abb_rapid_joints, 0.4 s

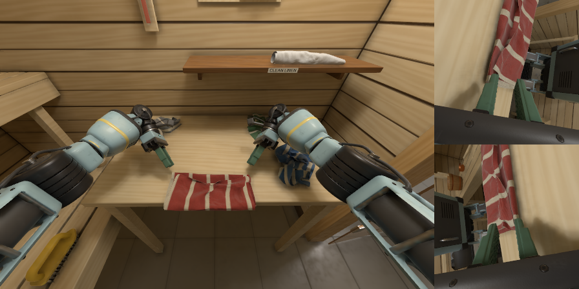R joints 106 10 -67 24 -66 116 -53, 571 -128 859, -63 55 -55, 67 2 -74, 25. L joints 105 19 -71 35 -61 115 -51, 562 175 859, -62 -55 -56, -67 0 74, 25. Torso joints 356. Base. Head 0 42. Camera 215 0 1264, 74 0 -67, 0 -100 0
T_ROB_R: MoveAbsJ [105.9,9.8,-66.6,24.0,-66.1,116.4,-53.3], vmax, fine, tool0;
T_ROB_R: g_MoveTo 24.8;
T_ROB_L: MoveAbsJ [105.2,19.2,-71.1,34.7,-60.7,115.3,-51.3], vmax, fine, tool0;
T_ROB_L: g_MoveTo 24.9;
Set_torso [355.8];
Set_base [0.0,0.0,0.0];
Set_head [-0.1,42.0];

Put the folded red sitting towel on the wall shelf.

T_ROB_R: MoveAbsJ [104.3,21.4,-68.7,49.5,-62.5,105.2,-45.7], vmax, fine, tool0;
T_ROB_L: MoveAbsJ [103.6,28.3,-69.2,54.6,-61.6,106.0,-46.5], vmax, fine, tool0;
Set_head [-0.2,41.9];
